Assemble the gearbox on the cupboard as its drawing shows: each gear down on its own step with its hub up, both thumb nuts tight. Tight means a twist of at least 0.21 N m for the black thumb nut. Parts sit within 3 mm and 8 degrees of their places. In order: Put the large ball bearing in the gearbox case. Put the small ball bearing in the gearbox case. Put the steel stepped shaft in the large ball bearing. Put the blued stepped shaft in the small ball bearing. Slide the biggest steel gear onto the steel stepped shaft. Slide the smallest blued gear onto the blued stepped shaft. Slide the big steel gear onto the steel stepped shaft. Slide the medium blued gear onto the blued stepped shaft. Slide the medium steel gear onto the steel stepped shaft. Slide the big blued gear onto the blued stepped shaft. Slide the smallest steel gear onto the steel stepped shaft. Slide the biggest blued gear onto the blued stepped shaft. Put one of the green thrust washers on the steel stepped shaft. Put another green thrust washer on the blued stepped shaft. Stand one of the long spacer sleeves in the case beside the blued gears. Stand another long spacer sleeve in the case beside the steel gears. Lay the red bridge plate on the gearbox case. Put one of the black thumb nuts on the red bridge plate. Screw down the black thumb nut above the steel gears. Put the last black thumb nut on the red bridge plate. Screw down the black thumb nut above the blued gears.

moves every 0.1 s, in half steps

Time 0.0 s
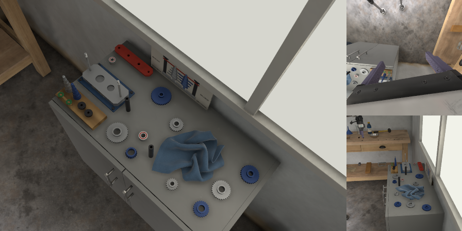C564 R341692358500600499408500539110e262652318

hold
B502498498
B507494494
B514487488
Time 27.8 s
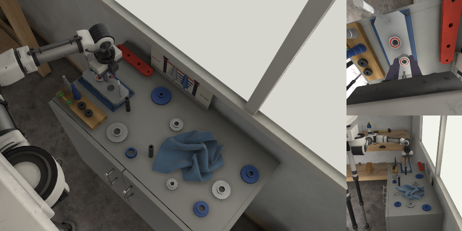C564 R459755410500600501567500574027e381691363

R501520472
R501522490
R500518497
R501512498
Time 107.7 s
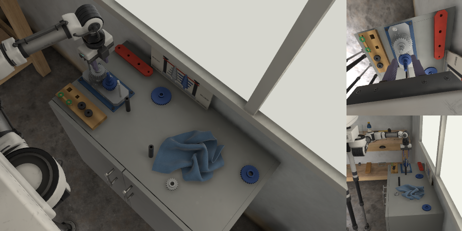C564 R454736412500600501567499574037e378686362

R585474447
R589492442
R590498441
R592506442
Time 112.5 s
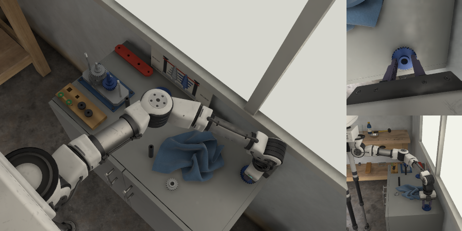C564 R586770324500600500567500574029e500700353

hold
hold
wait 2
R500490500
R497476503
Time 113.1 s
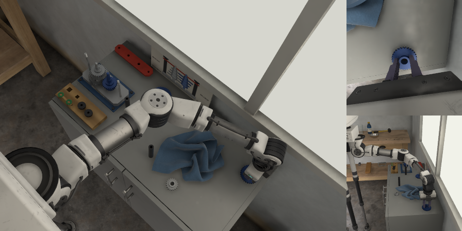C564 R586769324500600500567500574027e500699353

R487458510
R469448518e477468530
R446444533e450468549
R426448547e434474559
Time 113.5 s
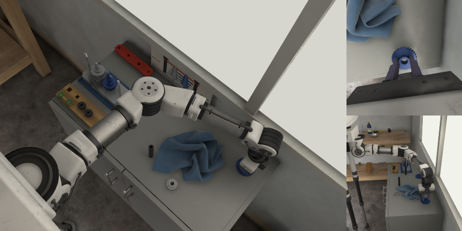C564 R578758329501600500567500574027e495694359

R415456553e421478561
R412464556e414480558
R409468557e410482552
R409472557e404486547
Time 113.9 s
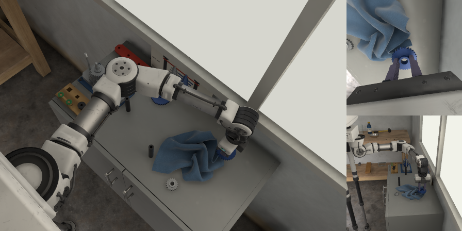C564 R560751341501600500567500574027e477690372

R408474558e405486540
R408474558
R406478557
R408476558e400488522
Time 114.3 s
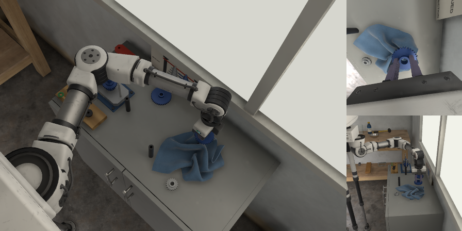C564 R541746353500600500567500574027e456688380

R408476558e401484518
R409476557e402488510
R408476555
R408476555
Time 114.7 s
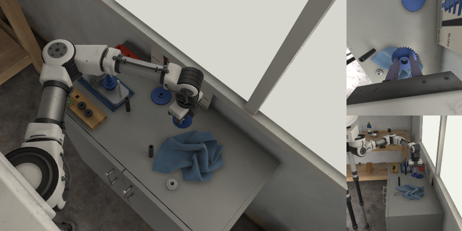C564 R524742364500600499567500574027e435686382

R409476557
R409476557e407482486
R408476558e403480480
R406474557e410484476
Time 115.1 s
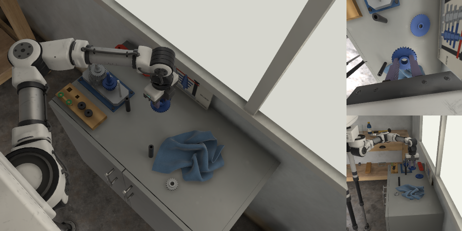C564 R503736378501600499567500574027e414683380

R408474555e416490472
R409476557e423494470
R409476557e425494467
R409478557e429496466
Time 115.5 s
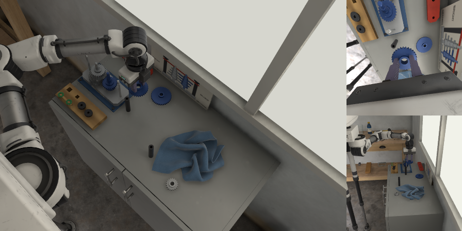C564 R486732388501600499567500574027e397682373

R408480555e438494465
R409482557e443492465
R412488554
R419494549
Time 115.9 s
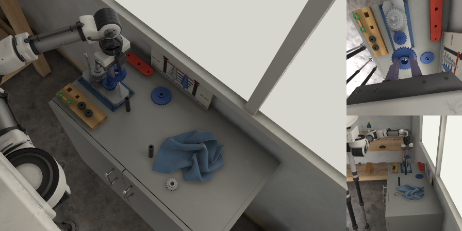C564 R466729402501600499567500574027e384682366

R440508536
R465518523
R487522510
R497518503
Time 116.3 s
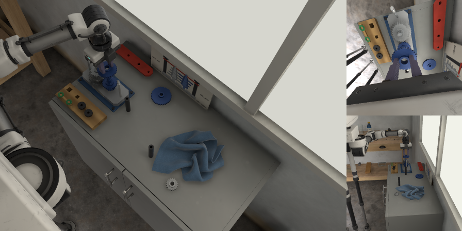C564 R459732406500600499567500574027e380684363

R500512500e500500500
R500506500e500498500
Re498494499
hold
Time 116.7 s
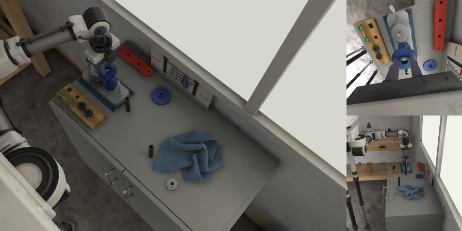C564 R459734406500600499567500574027e380684363

hold
hold
hold
R500508500500502500500
R500518500500504500500
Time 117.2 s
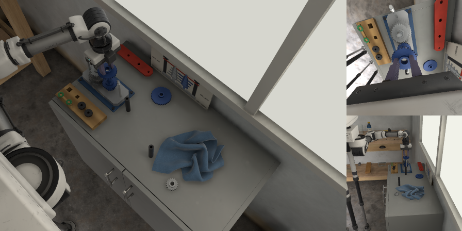C564 R459735406500600499568500574027e379685363

R500534500500506500500
R500544500500506500500
R500540500
R500526500500502500500
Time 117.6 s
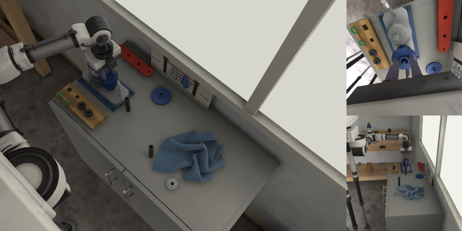C564 R459743406500600499570501571027e379689363

R500512500
hold
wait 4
R500500497
R500504497
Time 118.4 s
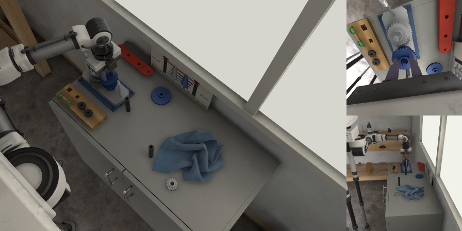C564 R459744406500600499570500571027e379690362

R498506499
R500508500
R500508500
R500510500
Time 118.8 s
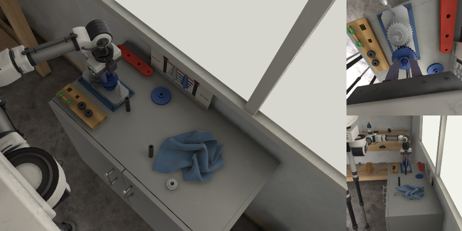C564 R459746406500600499570500571027e379691362

R500508500
R500508500
R500508500
R500508500
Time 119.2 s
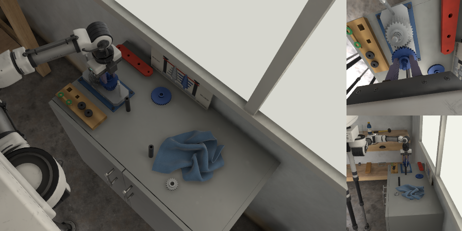C564 R459748406500600499570500571027e379693362

R500508500
R500506500
hold
hold
R500500500500502500510
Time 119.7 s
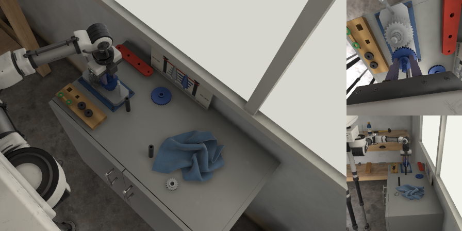C564 R459750406500600499570500571027e379693362

hold
R500500500500500500500
hold
hold
hold
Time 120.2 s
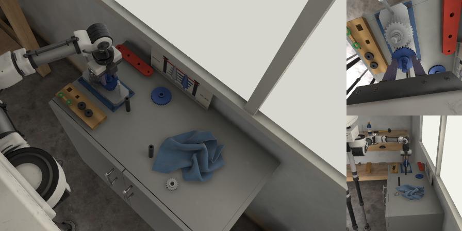C564 R459750406500600499571500571037e379694362

R500490500e500490500
R501476498e497478500
R501458496
R506444490
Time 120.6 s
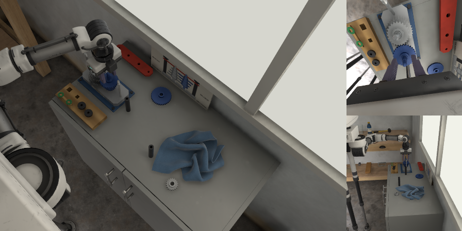C564 R459744405500600499571500571037e379690362

R516426475
R531424455
R544440433e515464510
R555464418e518472513
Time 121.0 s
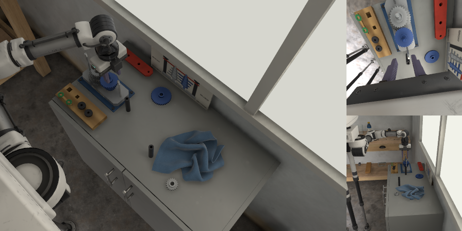C564 R465731397500600499571500571037e381683364

R558488410500498500500
R561504407
R561516407500498500500
R562520409e543500529
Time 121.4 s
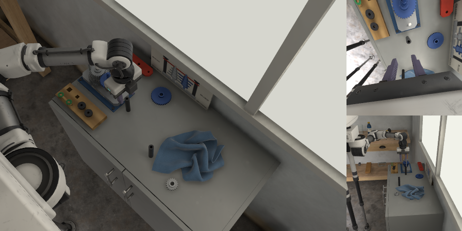C564 R477730377500600500570500572037e387682368

R561524410e552500531
R561524410498498499500e559498532
R560524409
R560522409
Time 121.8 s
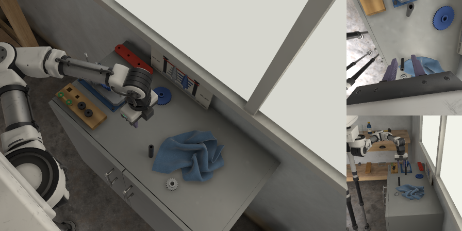C564 R491736356500600500569500572037e400682375

R560524409500498500500
R561526410
R562526409e610506526
R560528409e613502518
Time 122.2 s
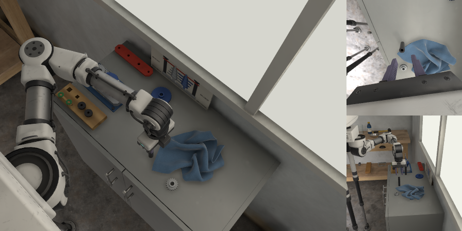C564 R503741336500600500568500573037e421683381

R559534413500498500500
R557542415
R554554422
R544564433498500499500
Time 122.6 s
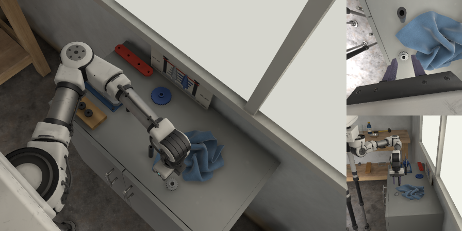C564 R514751319499600501568500574037e446687381

R529564457
R514556478
R505542494e507518498
R501530498e505506497
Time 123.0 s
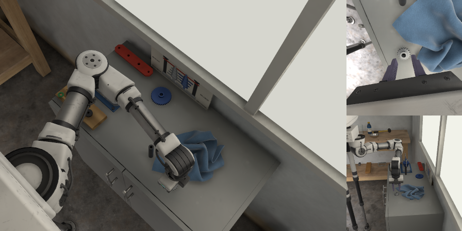C564 R517761315500600500568500574037e454694380

R500516500e500502500
Re501502498
R500500500
hold
hold
